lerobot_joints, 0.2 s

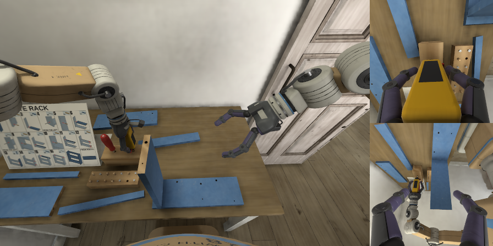R joints 69 48 -52 117 -74 15 -20, 349 -121 319, -1 71 -70, -100 -1 0, 94, tips 0 -56 146, 0 55 146. L joints 95 15 -121 70 -63 14 147, 464 217 138, 0 0 -100, -100 1 0, 57, tips 0 37 146, 0 -36 146. Torso joints 603. Base. Camera 96 -4 671, 66 -2 -75, -4 -100 0
{"right_j1.pos": 68.6, "right_j2.pos": 47.7, "right_j3.pos": -51.9, "right_j4.pos": 117.4, "right_j5.pos": -73.8, "right_j6.pos": 14.9, "right_j7.pos": -20.5, "right_grip.pos": 75, "right_thumb_x.pos": 0.0, "right_thumb_y.pos": -55.5, "right_thumb_z.pos": 145.7, "right_index_x.pos": 0.0, "right_index_y.pos": 55.1, "right_index_z.pos": 146.1, "left_j1.pos": 94.6, "left_j2.pos": 14.6, "left_j3.pos": -121.0, "left_j4.pos": 69.8, "left_j5.pos": -63.0, "left_j6.pos": 13.8, "left_j7.pos": 147.1, "left_grip.pos": 45, "left_thumb_x.pos": 0.0, "left_thumb_y.pos": 37.3, "left_thumb_z.pos": 145.9, "left_index_x.pos": 0.0, "left_index_y.pos": -36.3, "left_index_z.pos": 146.3, "t1.pos": 603.5, "forward.pos": 0.0, "left.pos": 0.0, "turn_left.pos": 0.0}

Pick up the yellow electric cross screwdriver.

{"right_j1.pos": 68.6, "right_j2.pos": 47.7, "right_j3.pos": -51.9, "right_j4.pos": 117.4, "right_j5.pos": -73.8, "right_j6.pos": 14.9, "right_j7.pos": -20.5, "right_grip.pos": 75, "right_thumb_x.pos": 0.0, "right_thumb_y.pos": -55.5, "right_thumb_z.pos": 145.7, "right_index_x.pos": 0.0, "right_index_y.pos": 55.1, "right_index_z.pos": 146.1, "left_j1.pos": 94.6, "left_j2.pos": 14.6, "left_j3.pos": -121.0, "left_j4.pos": 69.8, "left_j5.pos": -63.0, "left_j6.pos": 13.7, "left_j7.pos": 147.1, "left_grip.pos": 38, "left_thumb_x.pos": 0.0, "left_thumb_y.pos": 32.3, "left_thumb_z.pos": 145.9, "left_index_x.pos": 0.0, "left_index_y.pos": -31.3, "left_index_z.pos": 146.3, "t1.pos": 603.5, "forward.pos": 0.2, "left.pos": 0.1, "turn_left.pos": 0.0}
